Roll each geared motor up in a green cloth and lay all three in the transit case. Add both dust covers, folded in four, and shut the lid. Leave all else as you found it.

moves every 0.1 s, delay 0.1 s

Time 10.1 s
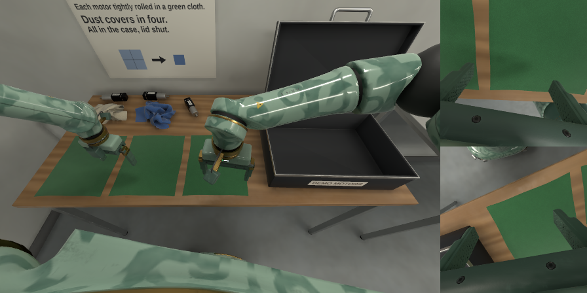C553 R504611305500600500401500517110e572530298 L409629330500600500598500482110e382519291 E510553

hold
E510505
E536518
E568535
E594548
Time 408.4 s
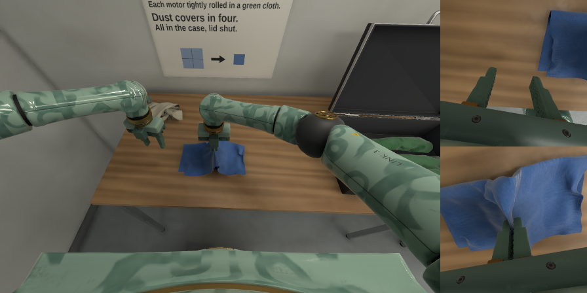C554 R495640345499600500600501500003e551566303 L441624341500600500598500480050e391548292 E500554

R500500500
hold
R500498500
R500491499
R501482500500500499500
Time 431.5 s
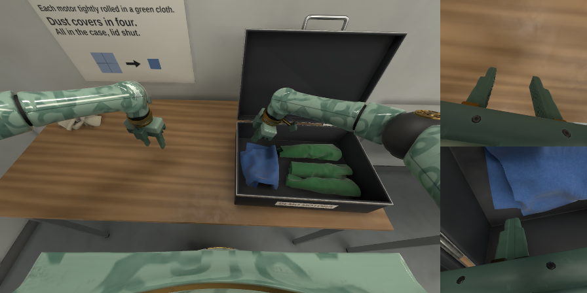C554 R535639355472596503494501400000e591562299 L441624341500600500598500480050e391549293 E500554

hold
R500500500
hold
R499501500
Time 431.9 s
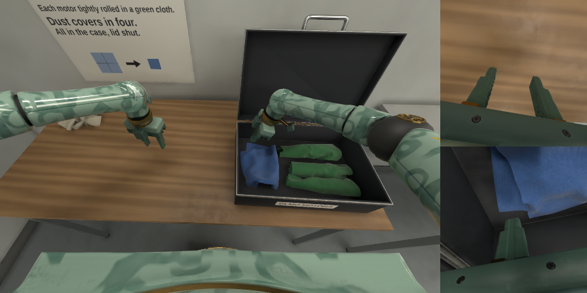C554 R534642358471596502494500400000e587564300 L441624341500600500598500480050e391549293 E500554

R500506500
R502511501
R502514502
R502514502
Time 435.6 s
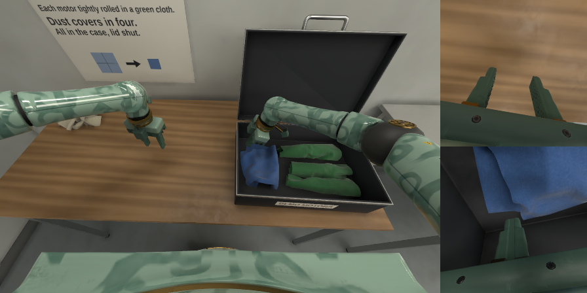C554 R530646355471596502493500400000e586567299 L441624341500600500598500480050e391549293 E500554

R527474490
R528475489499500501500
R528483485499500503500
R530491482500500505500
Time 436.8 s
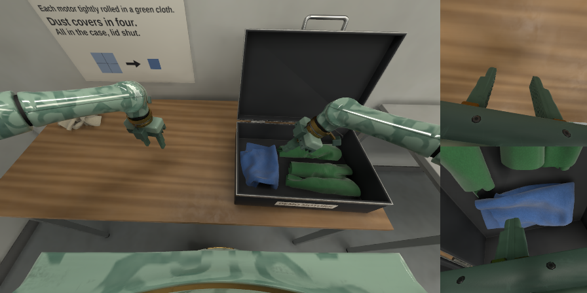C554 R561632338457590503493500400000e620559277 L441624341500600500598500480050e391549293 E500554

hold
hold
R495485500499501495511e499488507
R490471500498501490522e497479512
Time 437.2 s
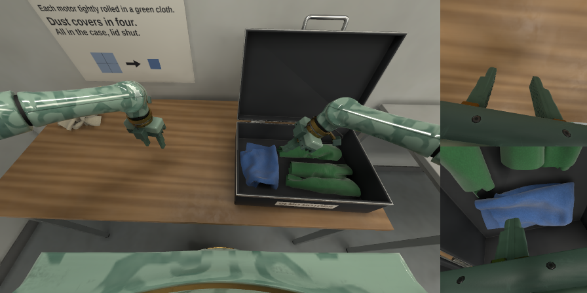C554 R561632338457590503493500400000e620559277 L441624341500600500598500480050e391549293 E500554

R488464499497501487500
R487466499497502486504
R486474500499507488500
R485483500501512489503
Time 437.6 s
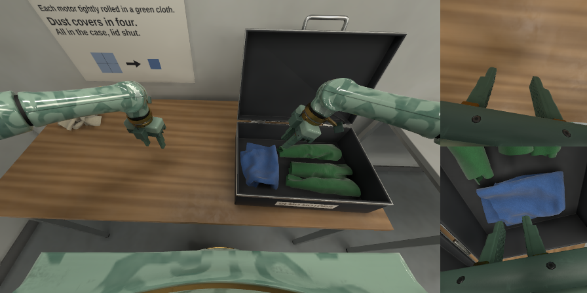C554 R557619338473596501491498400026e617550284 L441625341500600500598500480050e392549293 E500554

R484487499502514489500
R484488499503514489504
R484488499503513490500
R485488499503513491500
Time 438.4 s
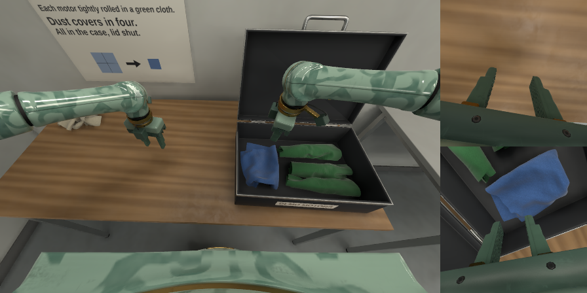C554 R547609339500599511462510408033e607541294 L441625341500600500598500480050e392549293 E500554

R500500499
B500504500
B501510500
B501517500
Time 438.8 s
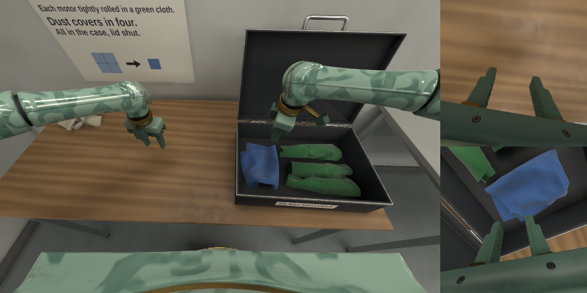C554 R546610338500599511462510408033e606541294 L441624341500600500598500480050e391549293 E500554

B502525500
B502532500
B503538500
B503543500
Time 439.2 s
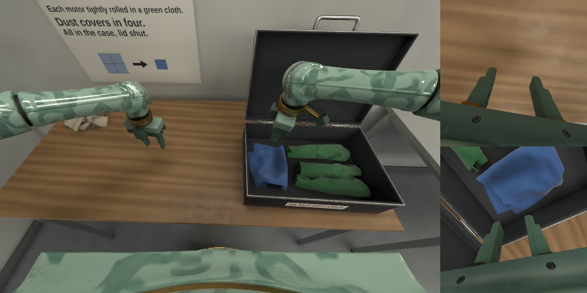C554 R546610338500599511462510408033e606541294 L441624341500600500598500480050e391549293 E500554

B504548500
B504553500
B504557500
B504560500
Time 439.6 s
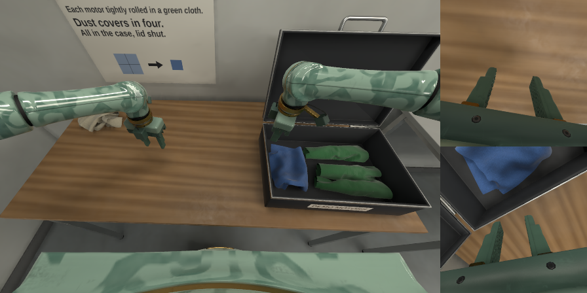C554 R546610338500599511462510408033e606541294 L441624341500600500598500480050e391549293 E500554

B505562500
B505562500
B505563500
B504563500
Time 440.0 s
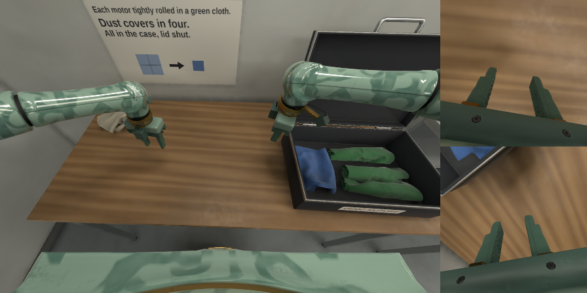C554 R547610338500599511462510408033e607541294 L441625341500600500598500480050e392549293 E500554

B504562500
B504558500
B504556500
B504552500
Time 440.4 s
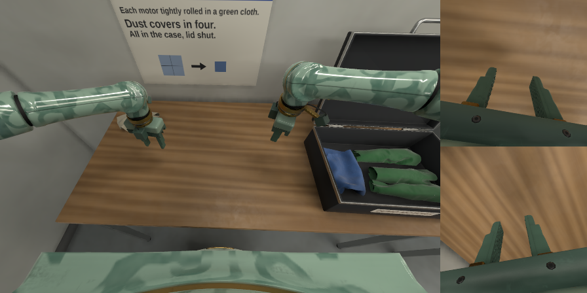C554 R547609338500599511462510408033e607541294 L441625341500600500598500480050e392549293 E500554

B504547500
B503541500
B502535500
B502529500
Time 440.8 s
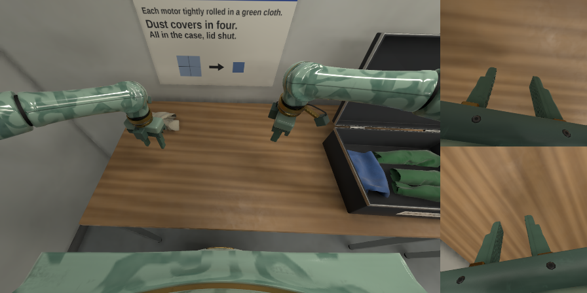C554 R547609338500599511462510408033e608541294 L441625341500600500598500480050e392549292 E500554

B502522500
B501515500
hold
hold
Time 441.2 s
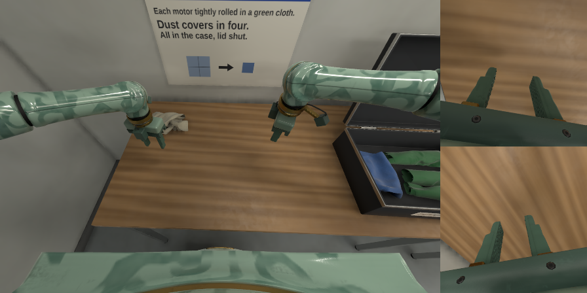C554 R547609338500599511462510408033e607541294 L441625341500600500598500480050e392549292 E500554

hold
hold
hold
hold
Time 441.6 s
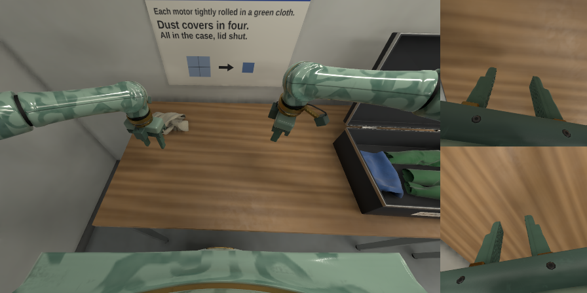C554 R547610338500599511462510408033e607541294 L441624341500600500598500480050e391549293 E500554

hold
L507502512504497500496
L513506526508494499493
L516508531510493499495
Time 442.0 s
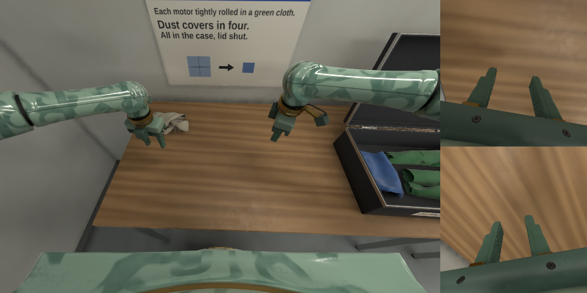C554 R547609338500599511462510408033e607541294 L442625343500600502598500481046e392549293 E500554

L516507531511493499494
L515506531511493499500
L515506531511493499496
L515507531511493499500
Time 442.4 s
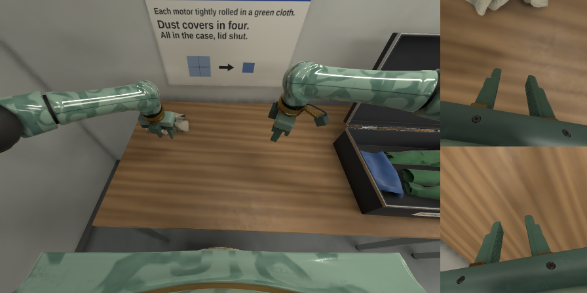C554 R547610338500599511462510408033e607541294 L449628356501599516600501492037e400553298 E500554

L515507531511493499500
L512511529510494500500
L509516526509495500497
L507518525508496500500
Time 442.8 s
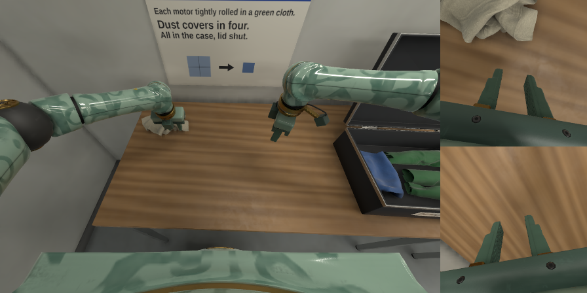C554 R547610338500599511462510408033e607541294 L454632369499595530600500502033e409557301 E500554

L507518525508496501500
L507517525508495501500
L507516523507496500500
L504510514505498500500
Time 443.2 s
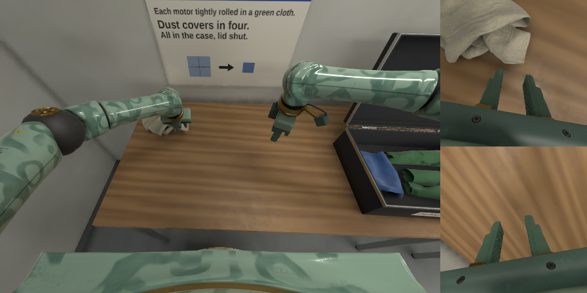C554 R547610338500599511462510408033e607541294 L458640380496592540600501509030e421563303 E500554

L501504505
hold
hold
hold
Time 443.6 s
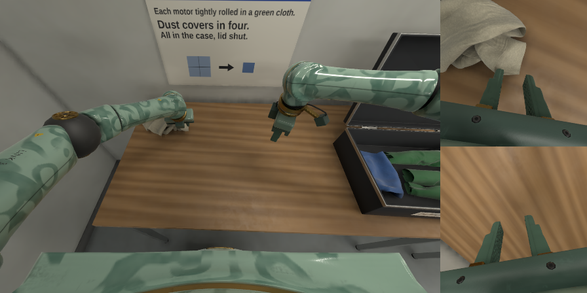C554 R547609338500599511462510408033e607541294 L459642384495590543599500510030e426565303 E500554

hold
hold
L499500500
hold
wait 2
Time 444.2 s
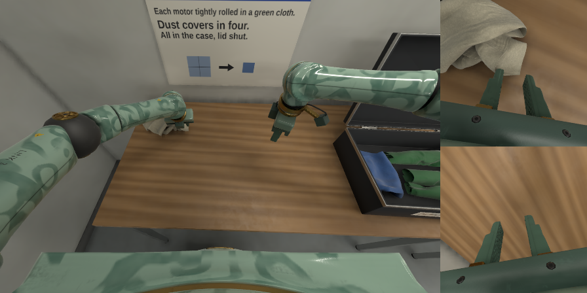C554 R547610338500599511462510408033e607541294 L458643384495590543599500510030e426566303 E500554

R500501499
R500504499e500506500 L500498500e497498502
R500508500e501512501 Le494500504
R500511500e501516502 Le490504504
R500514500e502518502 Le489507504
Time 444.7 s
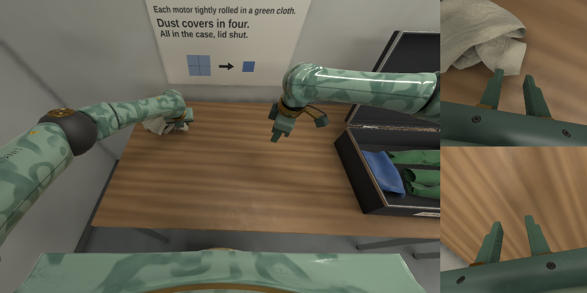C554 R547610338500599511462510408033e607541294 L458640384495590543599500510030e424563304 E500554

R500517499e502521502 L500498500e488507505
R500518499e502522503 Le488508505
R500520500e502523503 L500499500500499500500e488509505
R500519500e502523504 Le489510505
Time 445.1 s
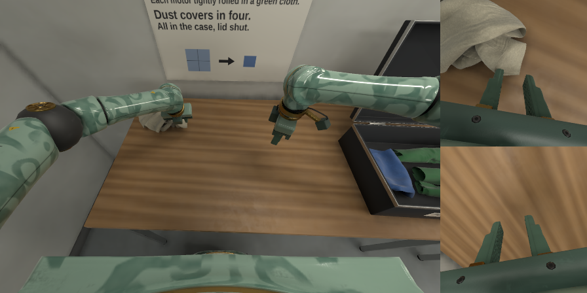C554 R547610335500599511462510408033e608542292 L458632381495590544599500511030e419559303 E500554

R500518499e502521503 L500500500e490509505
R500516499e502519503 Le491508505
R500512500e501516503 L500500499e493507504
R500509500e501512502 L500501499e496506502
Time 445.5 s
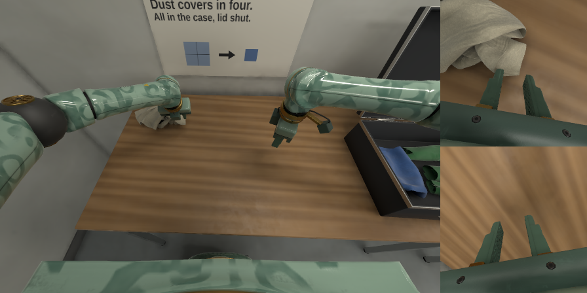C554 R547610332500599511462510408033e609543291 L458624378495590544599500511030e415554302 E500554

R500505500e501507501 Le498503501
R500502499e501504500
hold
hold
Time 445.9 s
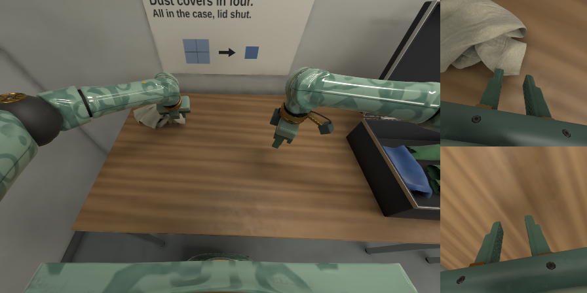C554 R547609332500599511462510408033e609544290 L458622377495590544599500511030e414554302 E500554

L500501501500500500497
L500506506
L499511512
L499513515
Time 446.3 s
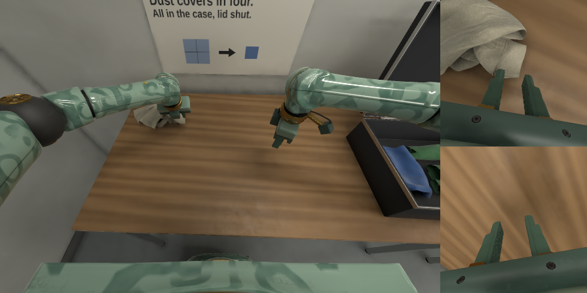C554 R547609332500599511462510408033e609545291 L458624379495590543599500511027e415555303 E500554

L499512514
L499510509500501500500
L500508505
L500507503
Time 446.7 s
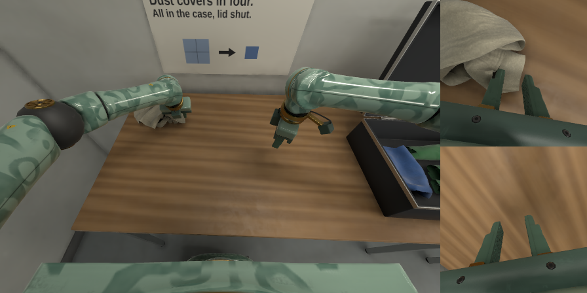C554 R547609332500599511462510408033e609545290 L458629385495590543599500511027e421558303 E500554

L500507502
L499507502
L499507502
L500504502
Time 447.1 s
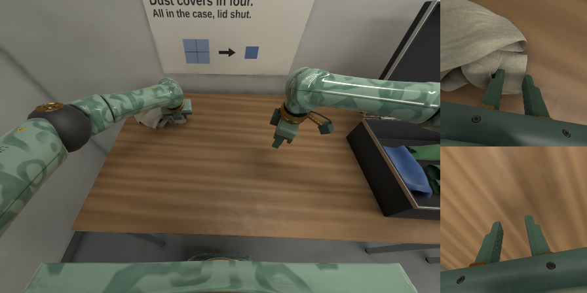C554 R547609332500599511462510408033e609545290 L458632386495590543599500511027e424560303 E500554

hold
L500499500500500500497
L500500499
hold
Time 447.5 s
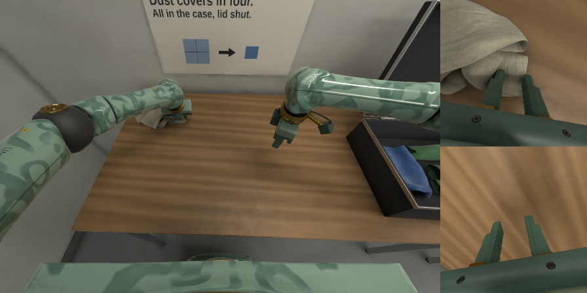C554 R547609332500599511462510408033e609545290 L458633386495590543599500511024e425561303 E500554

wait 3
L500501500
L500503500500500500503
L500503499
L499503499500500500497
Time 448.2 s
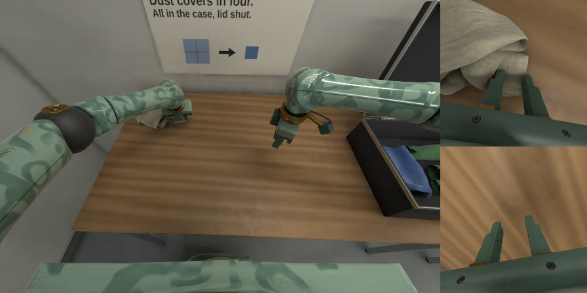C554 R547609332500599511462510408033e609545290 L458634386495590543599500510027e426561303 E500554

L499504499
L500504499500499499497
L499503499
L499503499499500499497
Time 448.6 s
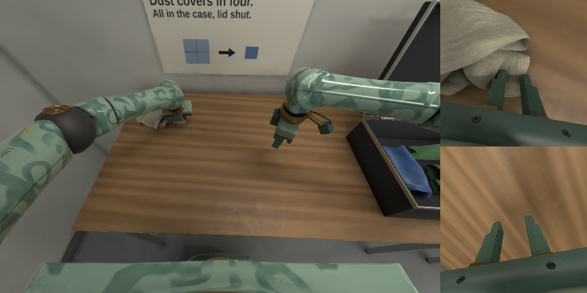C554 R547609332500599511462510408033e609545291 L458634386495590543599500511022e425562304 E500554

hold
L499503499500500500497
L498503499
L498503500500500499497
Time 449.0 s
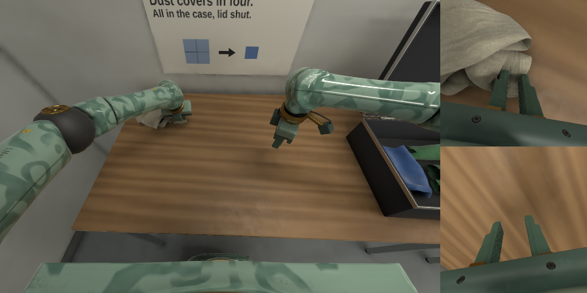C554 R547609332500599511462510408033e609545291 L457634386495590543599500511016e425561303 E500554

hold
L498503499499500500497
hold
L498503500500500500497
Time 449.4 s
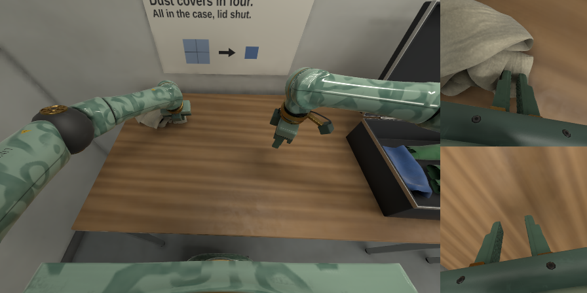C554 R547609332500599511462510408033e609545291 L457634386495590543599500511010e424561303 E500554

L497503499
hold
L497503500499500500497
hold
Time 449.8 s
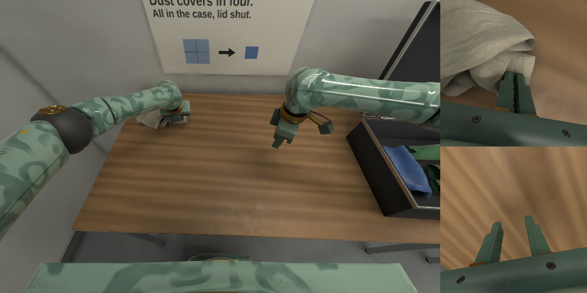C554 R547609332500599511462510408033e609545291 L456634386495590544599500511004e424561303 E500554

L497503500
hold
hold
L498503499
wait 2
